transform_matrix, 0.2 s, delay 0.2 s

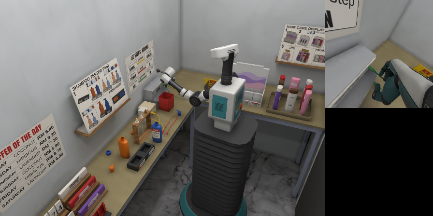R 628 -315 140, 21 7 -97, 30 -96 0, 14, tips 17 27 106, 17 67 107, 7 43 74, -10 40 66, -22 39 59. Base. Camera -446 1350 1264, 46 -68 -57, -84 -54 -4
matrix: 0.931 0.296 0.214 0.628 0.289 -0.955 0.066 -0.315 0.224 0.000 -0.975 0.140; gripper: 0.014; thumb: 0.017 0.027 0.106; index: 0.017 0.067 0.107; middle: 0.007 0.043 0.074; ring: -0.010 0.040 0.066; little: -0.022 0.039 0.059
base: 0.000 0.000 0.000

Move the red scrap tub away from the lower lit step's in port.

matrix: 0.664 0.724 0.186 0.602 0.696 -0.690 0.201 -0.268 0.274 -0.004 -0.962 0.148; index: 0.017 0.068 0.107; middle: 0.007 0.044 0.073; little: -0.021 0.039 0.059
